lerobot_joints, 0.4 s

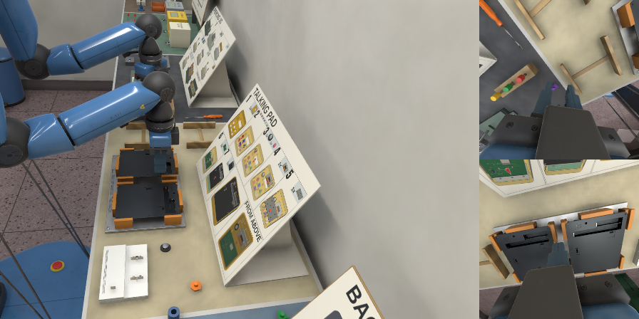R joints -24 9 97 0 -106 24, 453 -53 69, 0 -1 -100, -1 -100 1, 0. L joints 7 3 110 0 -112 -53, 448 264 106, 3 1 -100, -72 -70 -3, 28. Torso joints 731. Base. Camera 420 -825 667, 25 77 -58, 97 -22 12
{"right_j1.pos": -23.7, "right_j2.pos": 8.8, "right_j3.pos": 96.9, "right_j4.pos": -0.3, "right_j5.pos": -105.8, "right_j6.pos": 24.2, "right_grip.pos": 0, "left_j1.pos": 7.5, "left_j2.pos": 3.4, "left_j3.pos": 110.3, "left_j4.pos": -0.1, "left_j5.pos": -111.7, "left_j6.pos": -53.3, "left_grip.pos": 30, "t1.pos": 731.3, "forward.pos": 0.0, "left.pos": 0.0, "turn_left.pos": 0.0}

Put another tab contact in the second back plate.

{"right_j1.pos": -29.9, "right_j2.pos": 16.7, "right_j3.pos": 85.1, "right_j4.pos": 0.0, "right_j5.pos": -101.6, "right_j6.pos": 30.9, "right_grip.pos": 0, "left_j1.pos": 7.4, "left_j2.pos": 3.3, "left_j3.pos": 110.4, "left_j4.pos": -0.1, "left_j5.pos": -111.8, "left_j6.pos": -53.3, "left_grip.pos": 30, "t1.pos": 731.3, "forward.pos": 0.0, "left.pos": -0.1, "turn_left.pos": 0.0}
